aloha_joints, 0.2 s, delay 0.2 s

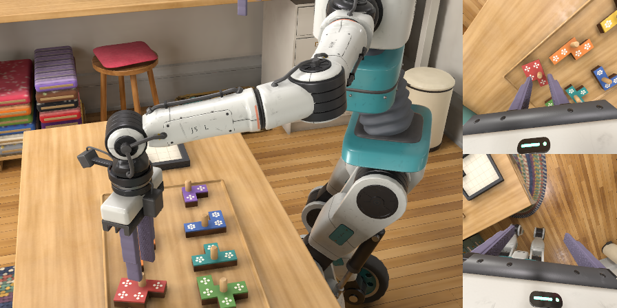R joints 117 33 -89 112 -63 96 -100, 358 -104 291, 0 0 -100, 0 -100 0, 128. L joints 96 94 -105 68 93 -82 -26, 304 702 73, 0 0 -100, 0 -100 0, 40. Torso joints 337. Base. Camera -88 1368 767, 27 -80 -53, -95 -32 0
[1.673, 1.641, -1.833, 1.179, 1.626, -1.423, -0.462, 0.31, 2.048, 0.582, -1.545, 1.948, -1.092, 1.683, -1.742, 1.00, 0.337, 0.000, 0.000, 0.000]

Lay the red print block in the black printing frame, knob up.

[1.631, 1.620, -1.871, 1.161, 1.663, -1.351, -0.467, 0.22, 2.048, 0.581, -1.545, 1.947, -1.092, 1.684, -1.743, 1.00, 0.337, 0.000, 0.000, 0.000]
